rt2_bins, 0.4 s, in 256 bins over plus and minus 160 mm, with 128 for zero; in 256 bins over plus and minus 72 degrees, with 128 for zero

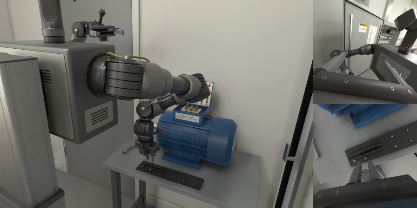R 382 -148 88, 31 5 -95, -6 -100 -7, 19. L 370 61 673, -46 -89 -7, -88 46 -6, 110. Base. Camera -394 -632 701, 81 47 -33, 51 -86 2

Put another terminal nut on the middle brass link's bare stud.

0 127 130 111 123 128 139 210 128 128 128 128 128 128 0 128 128 128
